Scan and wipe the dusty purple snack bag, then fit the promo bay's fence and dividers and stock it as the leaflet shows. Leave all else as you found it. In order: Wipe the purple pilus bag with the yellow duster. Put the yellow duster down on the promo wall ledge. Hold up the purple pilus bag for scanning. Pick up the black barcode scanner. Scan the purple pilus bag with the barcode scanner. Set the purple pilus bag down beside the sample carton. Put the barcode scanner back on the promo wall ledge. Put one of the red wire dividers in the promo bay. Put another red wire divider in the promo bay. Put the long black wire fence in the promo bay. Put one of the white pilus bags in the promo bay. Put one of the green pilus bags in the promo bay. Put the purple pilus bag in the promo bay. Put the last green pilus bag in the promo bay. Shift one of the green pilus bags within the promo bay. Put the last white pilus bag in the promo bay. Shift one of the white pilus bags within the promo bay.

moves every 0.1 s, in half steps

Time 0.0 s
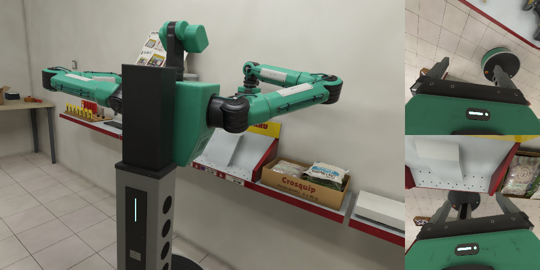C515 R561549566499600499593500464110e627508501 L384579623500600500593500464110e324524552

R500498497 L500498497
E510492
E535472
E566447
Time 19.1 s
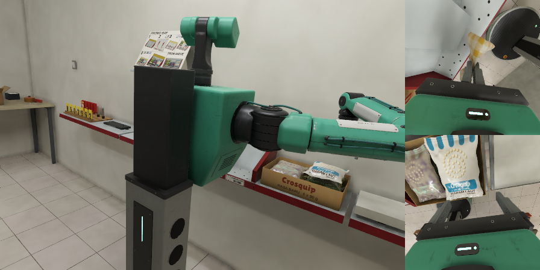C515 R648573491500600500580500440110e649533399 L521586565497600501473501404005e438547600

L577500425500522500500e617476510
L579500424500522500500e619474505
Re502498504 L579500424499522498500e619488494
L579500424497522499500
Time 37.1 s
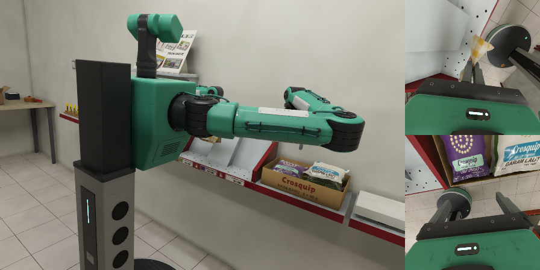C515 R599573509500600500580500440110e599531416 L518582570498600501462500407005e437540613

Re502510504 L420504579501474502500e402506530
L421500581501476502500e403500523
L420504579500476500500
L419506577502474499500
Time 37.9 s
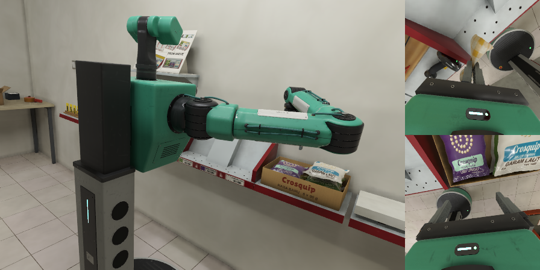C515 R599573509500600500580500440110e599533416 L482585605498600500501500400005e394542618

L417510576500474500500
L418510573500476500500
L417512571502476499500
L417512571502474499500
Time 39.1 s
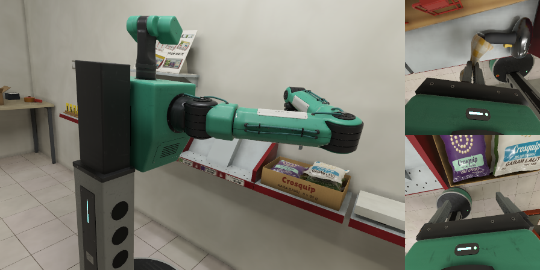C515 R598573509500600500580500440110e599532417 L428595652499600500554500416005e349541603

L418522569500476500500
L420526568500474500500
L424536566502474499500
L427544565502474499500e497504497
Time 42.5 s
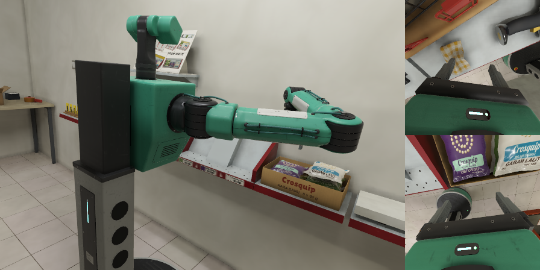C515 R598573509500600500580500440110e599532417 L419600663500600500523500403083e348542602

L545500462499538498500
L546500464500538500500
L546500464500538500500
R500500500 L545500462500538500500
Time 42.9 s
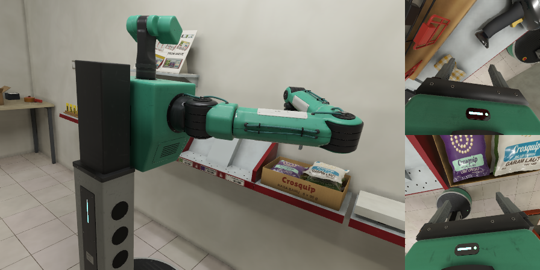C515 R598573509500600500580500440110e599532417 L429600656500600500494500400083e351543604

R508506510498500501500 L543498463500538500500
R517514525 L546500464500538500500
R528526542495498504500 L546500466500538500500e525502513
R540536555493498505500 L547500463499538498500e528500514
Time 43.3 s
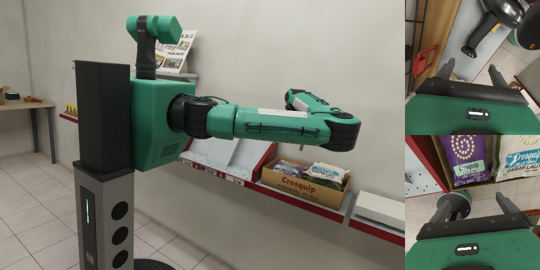C515 R602576514498600498580500440110e601533423 L439600648500600500466500406083e355544607

R545538561493498505500 L546500464499536498500e528498514
R544540564495500504500 L547500461500538500500e530502516
R543538562494500502500 L545498462500538500500e535506516
R542536559494498502500 L545498462500536500500
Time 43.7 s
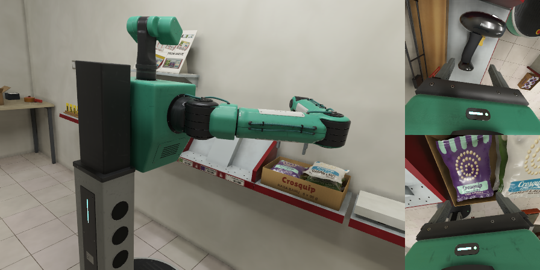C515 R612585528494600493581500441110e603535439 L449601640500600500442500419083e361544610

R533528547496498502500 L537498469500530500500
R522520532498500501500 L528498478500522500500
R511508515500500500500 L514498486
hold
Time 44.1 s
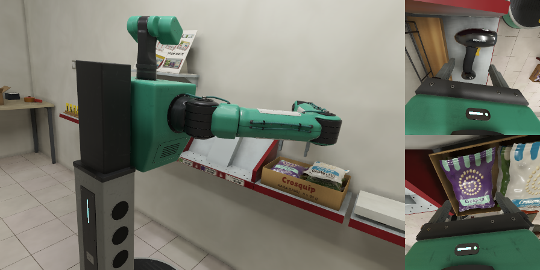C515 R617590535493599490581500441110e603537449 L456601636500600500429500429083e365545611

L498498496499500498500
hold
hold
hold
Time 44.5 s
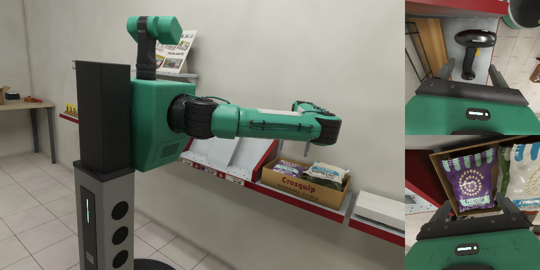C515 R617590535493599490581500442110e603537449 L456601636500600500429500430083e365545611

R499498498
R500506500
R504524505
R507550512498498501500e498510520 L500510500
R510572518 L504532498500502500500
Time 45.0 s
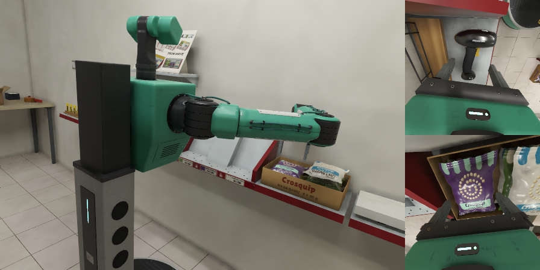C515 R618594536493599490581500442110e603538451 L456601635500600500429500430083e365545611

R510576518500498500500 L507552497
R506568510 L509566496501504502500
R504556505 L507568497
R501552502 L503560497
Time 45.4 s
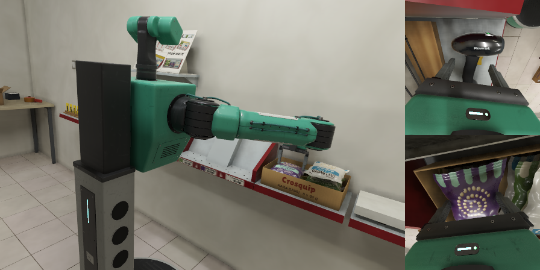C515 R620610540492599489582500443110e602544455 L458615635499600500427499431083e368550612

R500548500 L502550499e509512501
R499542498 L500542500
R498532496 L499528498
R498522494 L499514498
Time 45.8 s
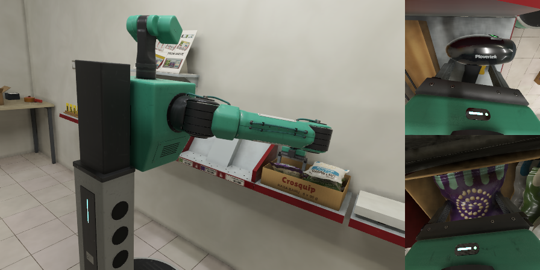C515 R620618540493599490582500443110e602547456 L458624635499600500427499431083e369552612

hold
hold
R498508496500498500490 L501496497502500499460
R498508496500498500490 L501496497502500499460
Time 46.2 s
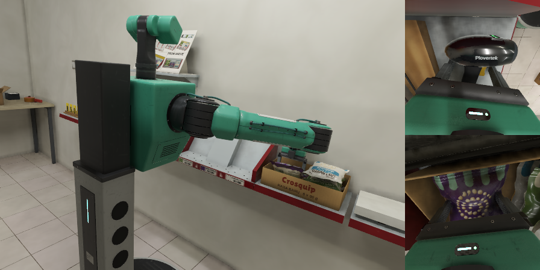C515 R620619540493599490582500443100e602547456 L458625635500600500427500431081e369553612

R498508496500500500490 L499498498500500500460
R498506494500500500490 L499498498500500500460
R498506494500500500490 L499498498500500500490
R500506496498500501490 L500498500500500500490
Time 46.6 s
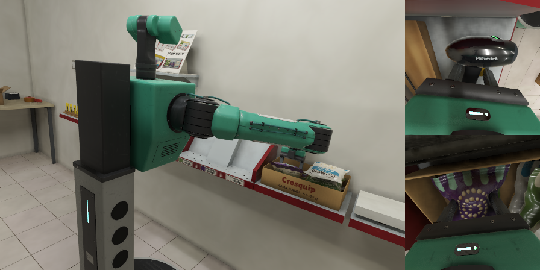C515 R620619540494599490582500443082e602547456 L458624635500600500427500431047e369553612

R500508496498500501490 L500498500500500500490
R498508496501500502490
R496506495501500502490
R498506494500500500490
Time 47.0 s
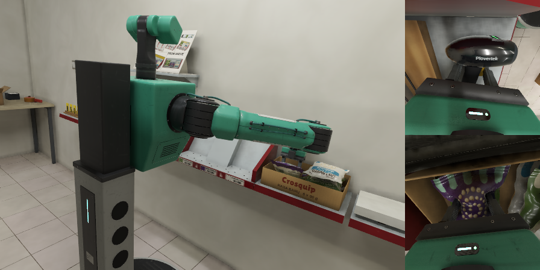C515 R620619540493599490582500443066e602547456 L458624635500600500427500431048e369553612

R498508496500500500490
R498508496500500500490
R498506494500500500490
R498506494498500501490
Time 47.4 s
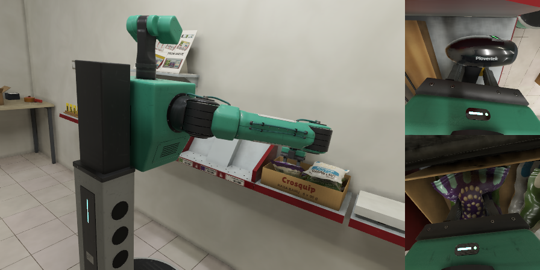C515 R620619540493599490582500443051e602547456 L458624635500600500427500431048e369553612

R498508496498500501490
R498508496500500500490
R498508494500500500490
R498508494500500500490
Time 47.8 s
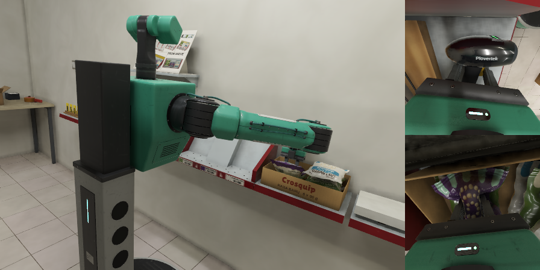C515 R620619540493599490582500443038e602547456 L458624635500600500427500431048e369553612

R498508496500500500490
R498508494499500503490
R498508494499500503490
R498508494500500500490
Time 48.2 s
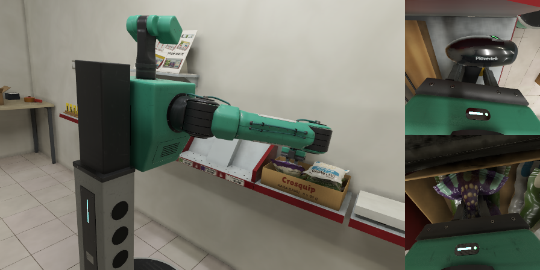C515 R620618540493599490582500443027e602548456 L458624635500600500427500431048e369553612

R498508494500500500490
R500508494498500501490
R500508494498500501490
R498508494500500500490
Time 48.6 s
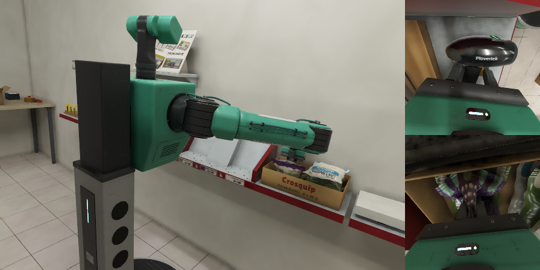C515 R620618540493599490582500443018e602548456 L458624635500600500427500431048e369553612

R498508494500500500491
R500510494498500501491
R500510494498500501493
R500510494500500500493
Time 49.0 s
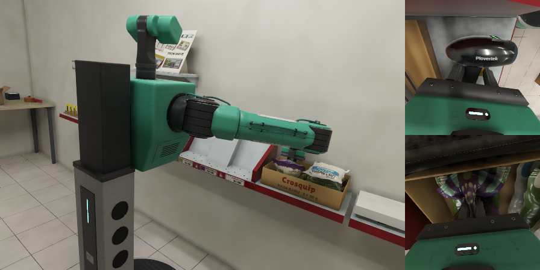C515 R620618540493599490582500443013e602548456 L458624635500600500427500431048e369553612

R498508494500500500493
hold
hold
hold
hold
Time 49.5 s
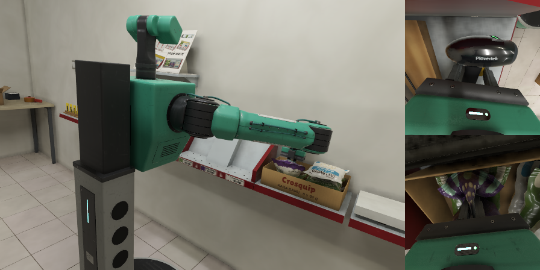C515 R620618540493599490582500443012e602548456 L458624635500600500427500431048e369553612

L501498497
L504498498
hold
hold
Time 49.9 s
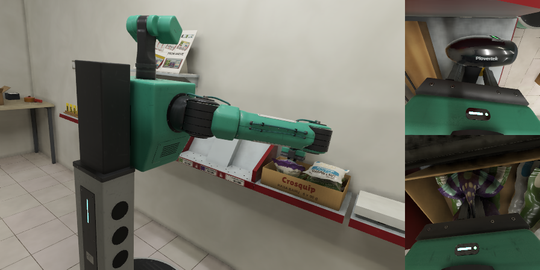C515 R620618540493599490582500443012e602548456 L458624635500600500427500431048e369553612

hold
hold
R499488492
R496464491
R496444491
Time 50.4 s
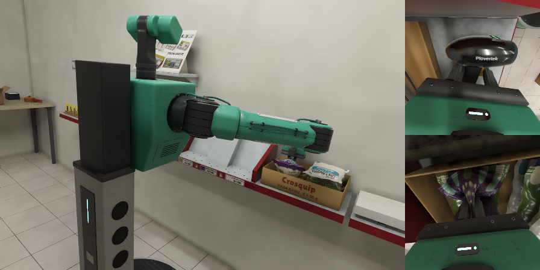C515 R620616540493599490582500443011e602546455 L458624635500600500427500431048e369553612

R495432493504496500500e504470490 L499494498
R491418495513490501500 L497476497
R487412495520486502500 L497452497
R485414495525482503500 L499430498500498496500
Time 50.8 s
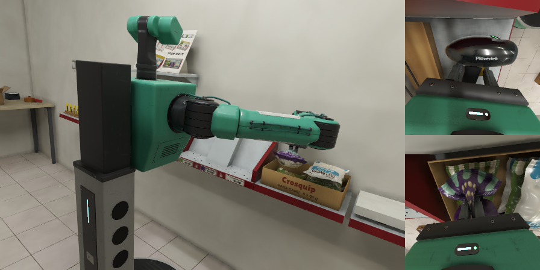C515 R618602539493600496585504447011e603540448 L458621635500600500427500431048e368551612

R487422499529478503500 L501420497502494488500
R487424499531476502500 L504422498504488479500
R483426501531476502500 L504430498503484471500
R476432506531478502500 L504434498503482466500
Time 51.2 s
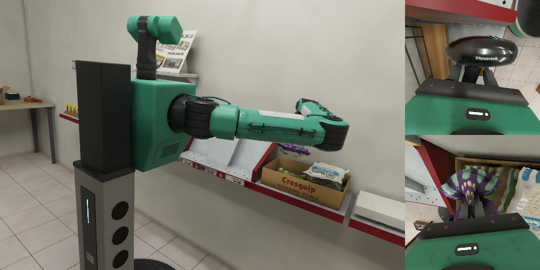C515 R615583539489598519593517466011e603538437 L459604635514599503434512426048e361547609

R472438510532478504500e500492470 L506436498505482465500e454482478
R465446515530478505500 L511440495506482467500e457482479
R460452519531478502500 L514440492504480468500
R453458522531476502500 L517442489503480466500
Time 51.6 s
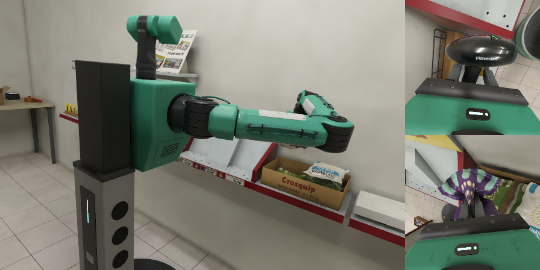C515 R608572543483591538596524486011e602537431 L461591634537592510450529418048e351544604

R449462523531476502500 L520446485505482465500
R444468527532478504500 L524448479506482467500
R441470531532478504500 L528450478506482467500
R440476533531478502500 L533452475505482465500
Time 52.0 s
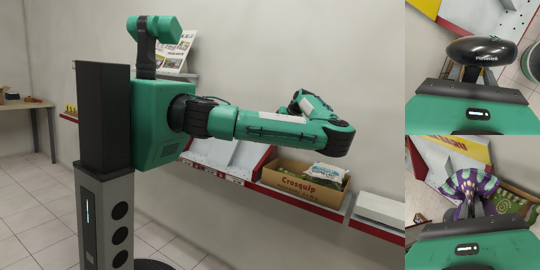C515 R597565549473579554596527509011e602539428 L467580631556580520471542414048e345542600

R437478535531476502500 L536456472505482465500
R434480534532476504500e500514506 L540460472506482467500
R432482535532478504500 L545464477506482467500
R433484537531478502500 L548472480506480467500
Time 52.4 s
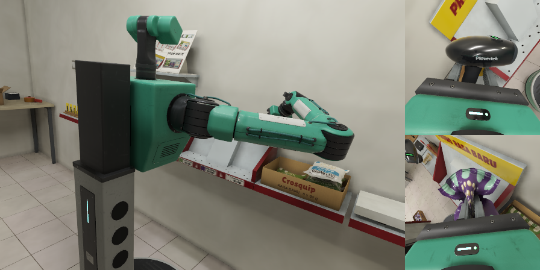C515 R585561555462567564593525528011e602542429 L474573626569566530491550414048e344544600

R431486537531476502500 L549476482505480465500
R432484535531478502500 L552478485505482465500
R432482535532478504500 L553480487505482465500
R429484534532478504500e500532537 L554484489505482465500e552548520
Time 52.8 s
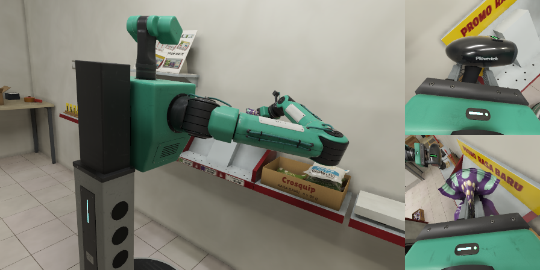C515 R569558565448548571585516551011e602549434 L487568623578544544518552416048e351551603

R428484534531476502500 L554486490505480465500
R429484534531478502500 L555488492506480467500
R431484533529478503500 L557488491505480465500
R444486526523482503500 L555490492505482465500
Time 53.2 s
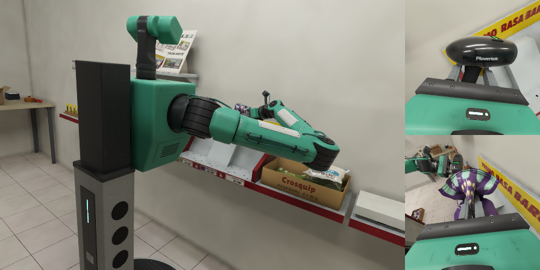C515 R554555572436531570574505567011e601557444 L500566621580522556542547422048e365565607

R459490517518488501500 L553490493506482467500
R479494507509494501500 L543492493504484474500
R491496499 L529492492503488481500
L513494495502494490500
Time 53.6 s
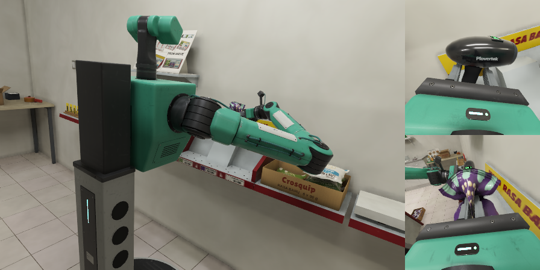C515 R548554575431525568570500571011e600562448 L509564620575505565559539429048e379580606

hold
L497498499
hold
hold
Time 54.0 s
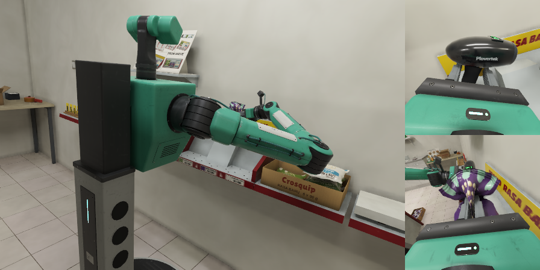C515 R548554575431525568570500571011e600562448 L510564620575504566560539430047e380581605

hold
R499498498503500501500
Re501498502
R497498499500500500500
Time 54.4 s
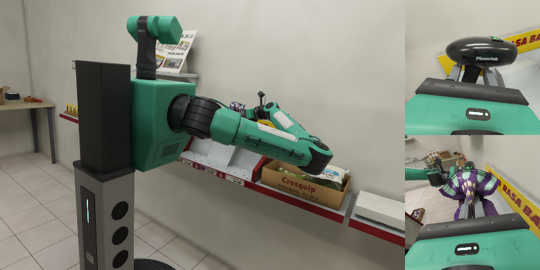C515 R548554575431524568570500571011e600562448 L510564620575504566560539430047e380581605

hold
hold
hold
R513500490494506500500 L487500499500504506500
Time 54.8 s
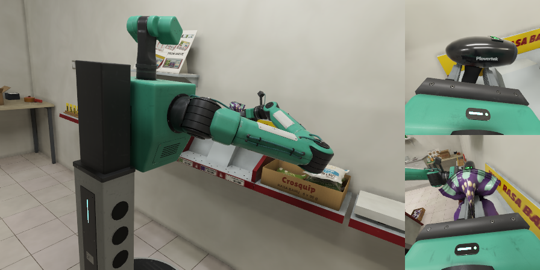C515 R548554575431524568570500571011e600561448 L510564620575504566560539430047e380581605

R529504481487512499500 L473500503499508513500e461458510
R544508471481518497500 L458500502497514523500
R556512464475522497500 L447502503494518528500
R563514463473526498500 L441504503495518530500
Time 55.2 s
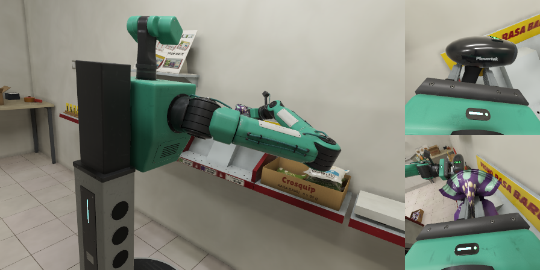C515 R558556570440535572579508561011e601555439 L502565621579517559547546424047e368569607

R565512462471526499500 L440506506496518532500
R563514463471526499500e502456462 L440508507495518535500
R563514463473526498500e500464463 L442508507494518533500
R562514461472526496500e498470470 L443510509494520533500
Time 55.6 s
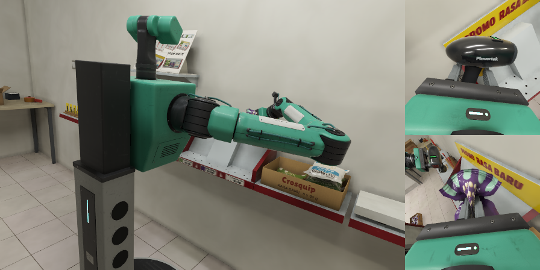C515 R571560562455550574589518542011e602546430 L489567622579538547524552418047e353553604

R559512460471526497500e499472477 L444514510494520533500
R562512461471526497500 L444516512494518533500
R562512461471526499500 L447520513494518533500
R562514461471526499500 L450524514494518533500
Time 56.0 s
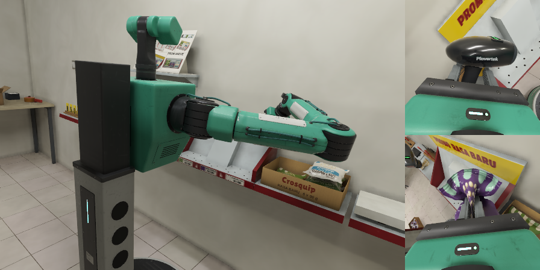C515 R585563554470566568595523520010e601541425 L478571625573558535500551414047e344544600

R559516460473526498500 L451528518496518532500
R559518460472526496500 L455532521496520532500
R556518464471526497500 L459536521494520533500
R555522466471526499500 L464542522494518533500e514494512
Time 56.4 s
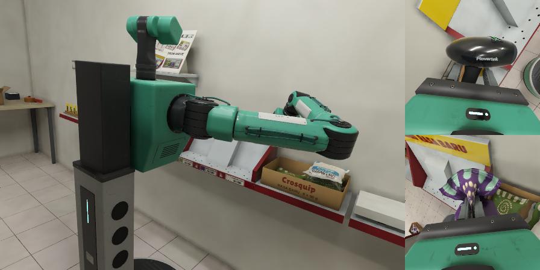C515 R596566547482578560597523500010e601539423 L469577629563574525480546414047e343542599

R553528467471526499500 L470546521496518532500
R549532471472526496500e504488516 L474546515496518532500
R546534475472526496500 L475550513494518533500
R539540479471526499500 L480552508496518532500
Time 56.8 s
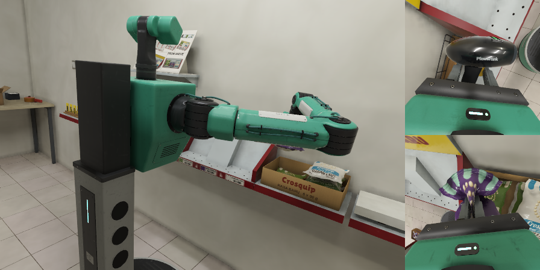C515 R608573541493589544595519476010e601537425 L463588634546588514458535416047e348542602

R534550484471524499500 L485554506496518532500
R528558490472524496500 L488556503496518532500
R526562496472526496500 L489560500496518532500
R521568498473526498500 L491558499496518532500
